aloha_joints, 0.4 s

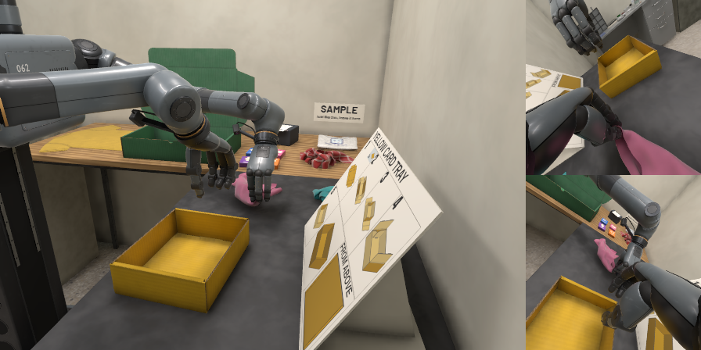R joints 59 68 -54 104 104 -59 -30, 581 -152 161, 0 1 -100, 30 95 1, 37, tips 16 20 124, 26 74 125, 6 74 124, -15 74 121. L joints 61 29 -49 65 91 -70 -52, 651 28 62, -1 -1 -100, -4 100 0, 0, tips 15 -37 124, 24 -50 125, 6 -50 125, -13 -48 121. Torso joints 632. Base. Camera 803 -809 444, -15 92 -35, 99 16 1
[1.063, 0.502, -0.860, 1.132, 1.593, -1.217, -0.915, 0.00, 0.015, -0.037, 0.124, 0.024, -0.050, 0.125, 0.006, -0.050, 0.125, -0.013, -0.048, 0.121, 1.032, 1.192, -0.946, 1.819, 1.817, -1.032, -0.529, 0.38, 0.016, 0.020, 0.124, 0.026, 0.074, 0.125, 0.006, 0.074, 0.124, -0.015, 0.074, 0.121, 0.632, 0.000, 0.000, 0.000]

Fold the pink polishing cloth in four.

[1.116, 0.388, -0.864, 0.934, 1.629, -1.273, -1.120, 0.00, 0.019, -0.053, 0.119, 0.023, -0.041, 0.121, 0.006, -0.047, 0.123, -0.013, -0.048, 0.121, 1.032, 1.192, -0.945, 1.819, 1.818, -1.032, -0.529, 0.39, 0.016, 0.020, 0.124, 0.026, 0.074, 0.125, 0.006, 0.074, 0.124, -0.015, 0.074, 0.121, 0.632, 0.000, 0.000, 0.000]
